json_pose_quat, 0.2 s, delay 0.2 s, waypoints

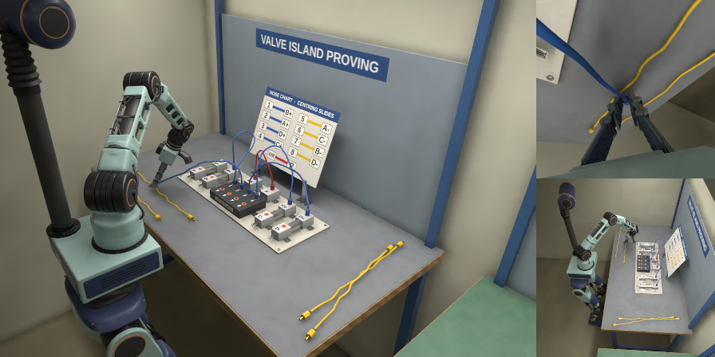R 356 479 45, -34 31 -89, -67 -74 0, 16. Base. Camera -257 -981 899, 56 67 -48, 77 -63 2
{"arm": {"position": [0.356, 0.479, 0.045], "rotation": [0.087, -0.907, 0.348, 0.221], "gripper": 0.016}, "base": [0.000, 0.000, 0.000]}

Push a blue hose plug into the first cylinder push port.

{"arm": {"position": [0.349, 0.485, 0.125], "rotation": [0.039, -0.949, 0.287, 0.125], "gripper": 0.000}, "base": [0.000, 0.000, 0.001]}
